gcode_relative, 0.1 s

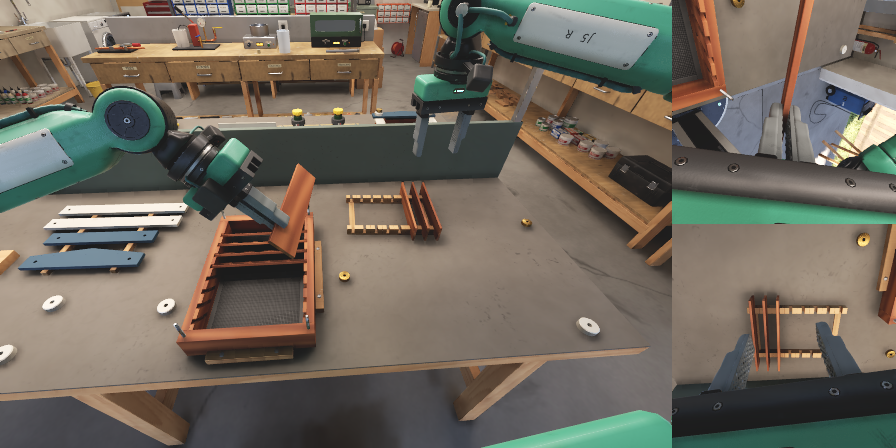R 581 -284 297, 1 -1 -100, 1 100 -1, 62. L 463 17 260, -18 -68 -71, -18 -69 70, 5. Base. Head -10 42. Camera 136 -14 541, 73 -13 -67, -17 -98 0

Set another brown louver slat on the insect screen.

T2 G91 G1 X-3.2 Y1.6 Z-0.1 A-0.2 B0.1 C-10.7 S0.1
